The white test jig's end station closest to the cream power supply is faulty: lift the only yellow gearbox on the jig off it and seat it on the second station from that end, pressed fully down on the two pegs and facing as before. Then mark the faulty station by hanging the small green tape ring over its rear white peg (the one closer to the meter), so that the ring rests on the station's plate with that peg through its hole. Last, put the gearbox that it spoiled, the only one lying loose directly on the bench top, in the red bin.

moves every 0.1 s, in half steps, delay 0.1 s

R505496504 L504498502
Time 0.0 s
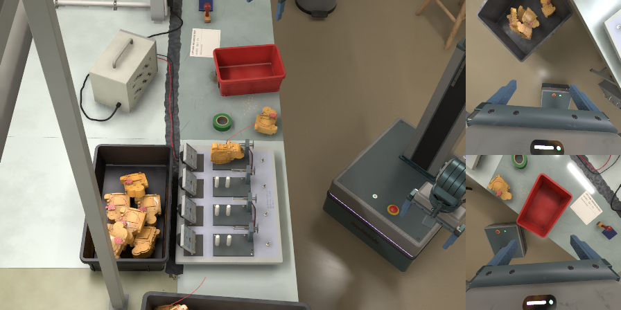C555 R540802608500600500428500569110e581718684 L629802414500600500428500569110e689778475

R502494494499502502500
R499492478498508506500 L502498501
R495490461497512507497
R490486439494518513500
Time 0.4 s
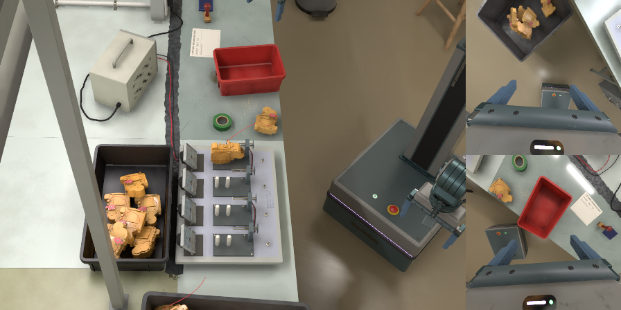C555 R539801606499600499430500571110e583726685 L629802414500600500428500569110e689778476

R482484411493524517500
R477480387491530520494
R472478373490536522500
R470476367490538524500
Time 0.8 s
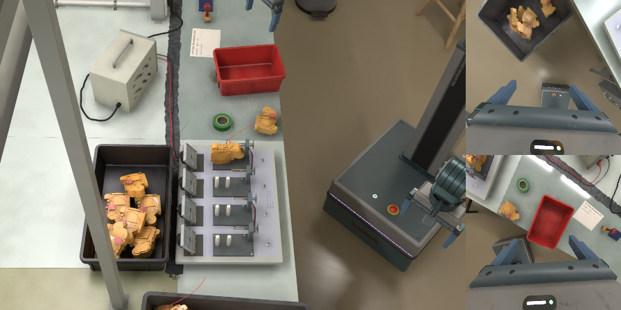C555 R535798588487599495444497583104e587768665 L629802414500600500428500569110e689777476

R470474367487538525500
R471474370487536525496
R472474373490536524500
R473476373490538524500
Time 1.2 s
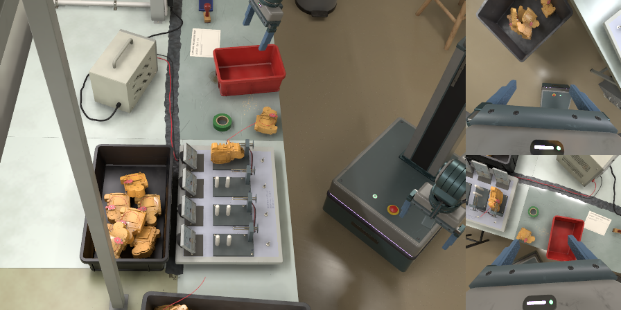C555 R530795567474596493462496592100e589784640 L629802414500600500428500569110e689778476

R471474370490538524500
R471476372489536526496
R471474372489536526500
R472476374490532522497
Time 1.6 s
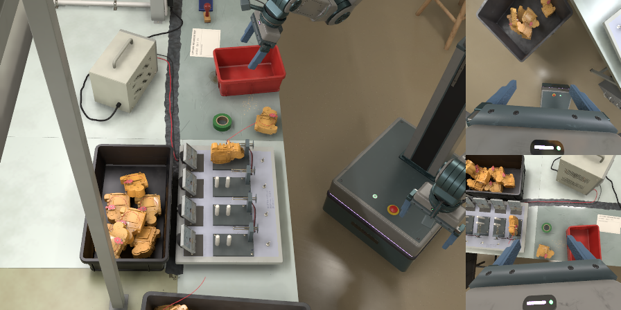C555 R523790541457590495487499599096e596793599 L629802414500600500428500569110e689778476

R472476374493524517500
R474478375495514511500 L504496502
R474478375
R477480387498500504497
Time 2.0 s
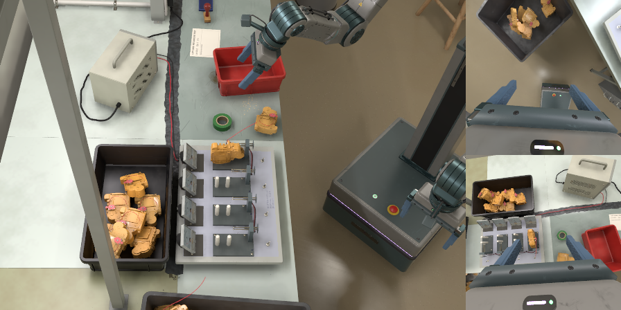C555 R519787521451587497498502600093e600789580 L629802414500600500428500569110e689778476

R483484410
R488490442
R494496473
hold
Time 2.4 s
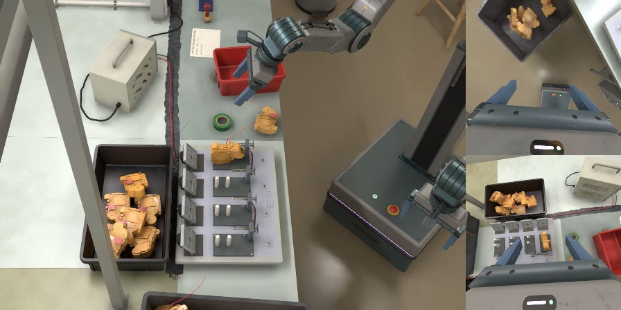C555 R516784506450587497498502600090e600780565 L630802414500600500428500569110e689778476

R500498504500500500500
R500498504
hold
R502502501 L502500501
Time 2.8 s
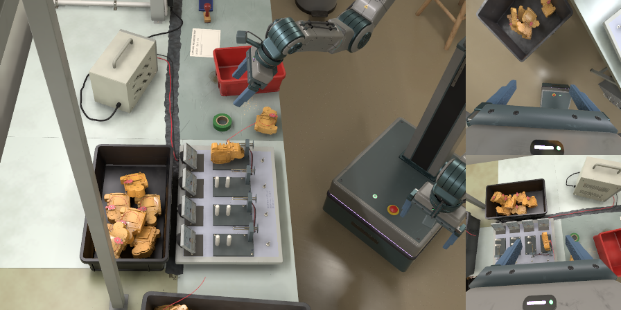C555 R516784506450587497498502600090e600780564 L630802414500600500428500569110e689778476

R502508501e499508497 L502508501e497506497
R501520503e499520497 L502520501e497518497
R501532503e499534497 L501532503e497532497
R501544503e499542497 L502544501e499542497
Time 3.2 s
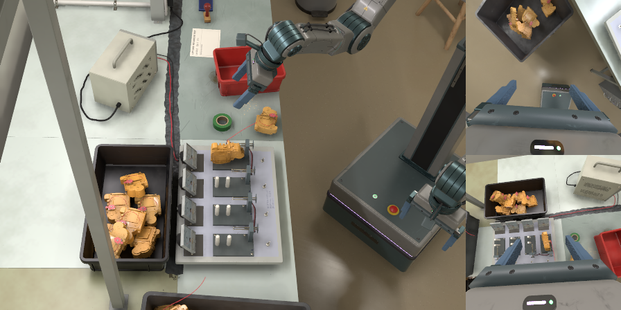C555 R516788506450587497498502600090e600783564 L630805414500600500428500569110e689781476

R502556501e501550498 L502556501e498548499
R502560501e502552501 L502560501e500550500
R502554501e501550498 L501554503e498548499
R502548501e499548497 L501548503e498546499
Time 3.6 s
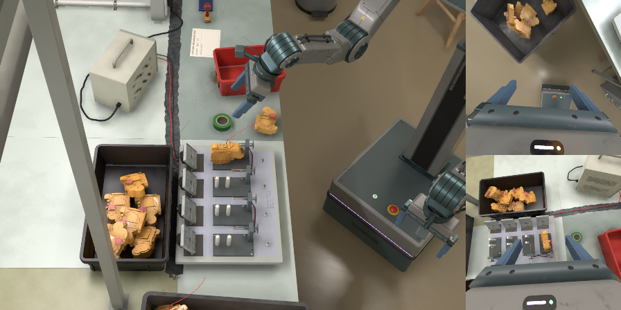C555 R516798505450587497498502600090e600792564 L629815414500600500428500569110e689790476

R503546503e499548497 L501546503e497546497
R501548503e499548497 L502548501e499548497
R502550501e499548497 L502550501e499548497
R502546501e497548497 L502548501e499548497
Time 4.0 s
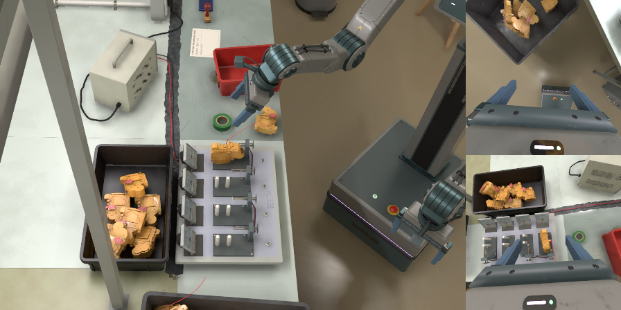C555 R516808506450587497498502600090e600801564 L629825414500600500428500569110e689799476

R502550501e499550497 L502550501e499550497
R502550501e499550497 L504550502e499550497
R501550503e499550497 L503550503e499548497
R501548503e499548497 L501548503e499548497
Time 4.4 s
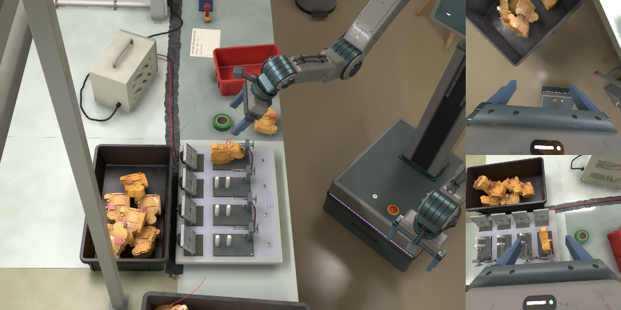C555 R516816505450587497498502600090e600809564 L630833414500600500428500569110e689806476

R501548503e499548497 L501548503e497548497
R502548501e499548497 L502548501e497548497
R502546501e499548497 L502546501e497548497
R502548501e499548497 L502548501e497548497
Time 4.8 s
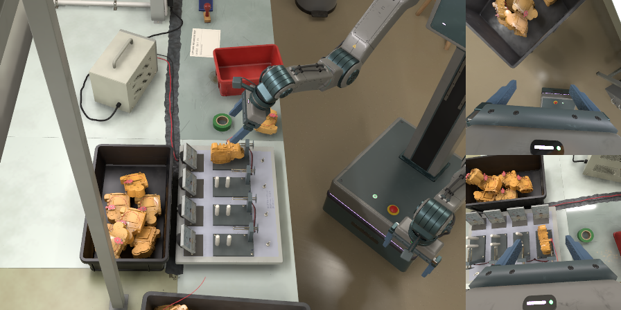C555 R516825506450587497498502600090e600818564 L630842414500600500428500569110e689816476

R502546501e499548497 L502546501e497548497
R502540501e497546497 L502540501e497546497
R502528501e496536494 L502528501e495536496
R502514501 L502514501
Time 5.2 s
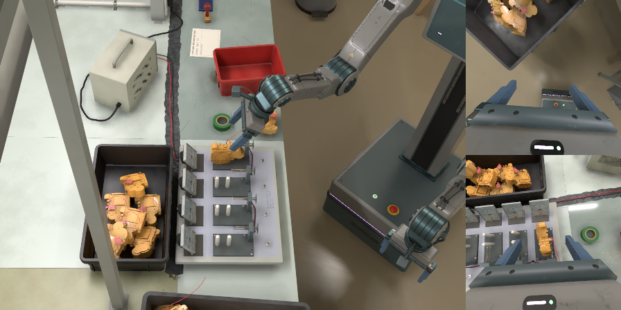C555 R516834505450587497498502600090e600828564 L630851414500600500428500569110e689826476

hold
R503498503
hold
L501500503
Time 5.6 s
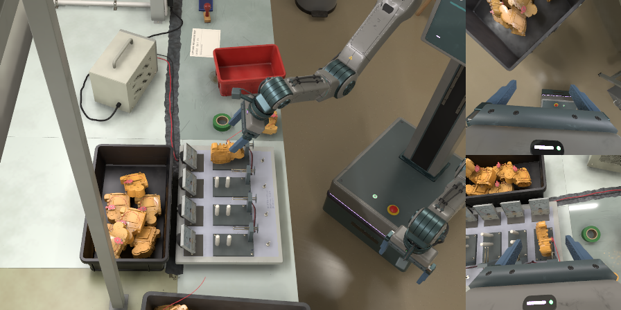C555 R516834506450587497498502600090e600829564 L630851414500600500428500569110e689827476

hold
R502500501500500500487
R496512500
R486532498500500500472
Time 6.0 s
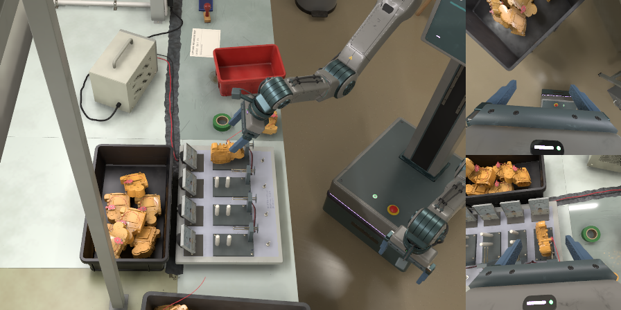C555 R516835505450587497498502600090e600829564 L630852414500600500428500569110e689827476

R473560497
R461580494
R457586494
R459580495
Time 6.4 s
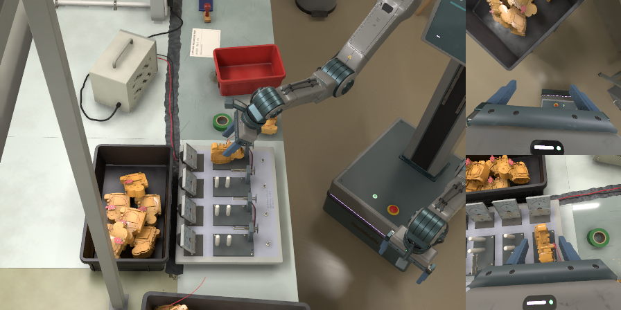C555 R509848504450587497498502600062e598830566 L629852414500600500428500569110e689827476

R464564497
R471550501
R482530501
hold
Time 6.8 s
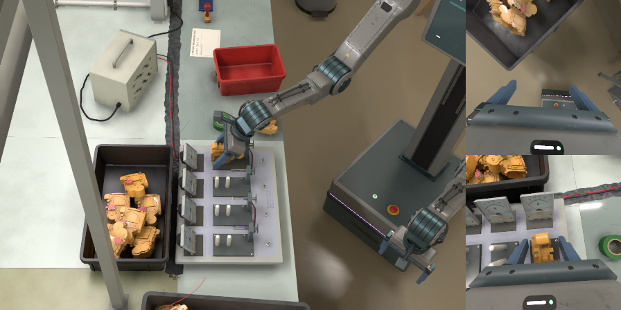C555 R504858504450587497498502600062e596828566 L629852414500600500428500569110e689827476

hold
R502498501499500502460
R502498501499500502460
R502498501500500500460
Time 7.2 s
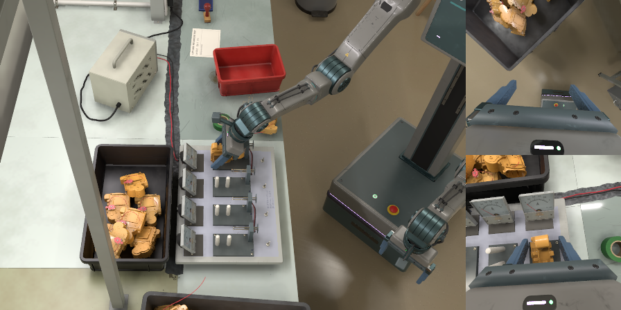C555 R503859504450587497498502600062e596828566 L630852414500600500428500569110e689827476

hold
R502496496500500500490
R499498497500500500490
R499498497500500500490
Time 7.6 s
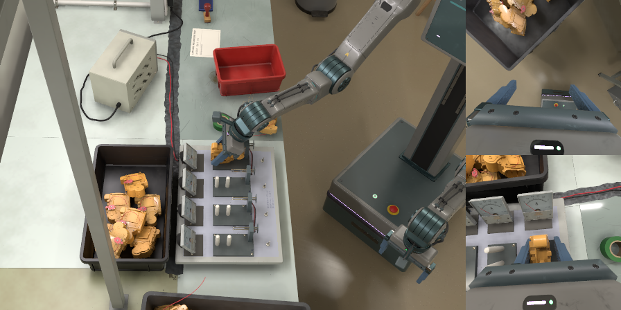C555 R504859505450587497498502600042e596829567 L630851414500600500428500569110e689827476

R499498497500500500490
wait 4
R499498497500502500518
hold
hold
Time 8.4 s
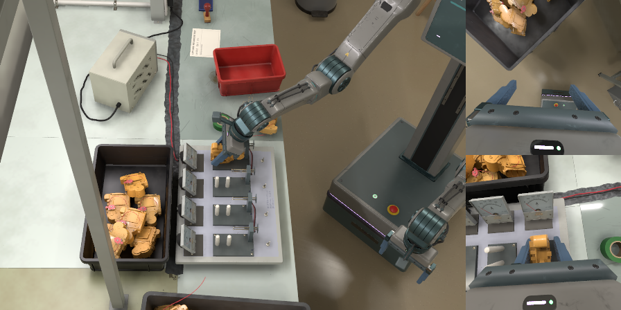C555 R504859505450587497498502600043e596828567 L630851414500600500428500569110e689827476

hold
hold
R504496502
R502494501
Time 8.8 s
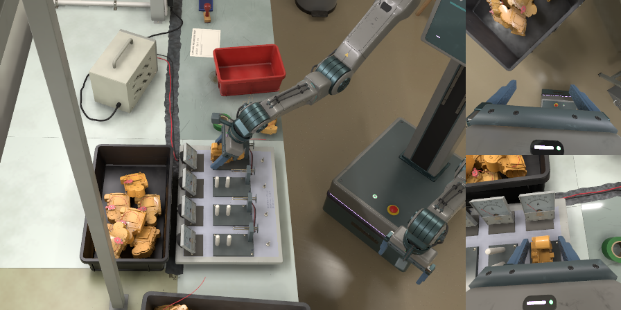C555 R503859504450587497498502600060e596828566 L629852414500600500428500569110e689827476

R497496501
R493494501500500500460
R495496502500500500460
R497496501500500500460
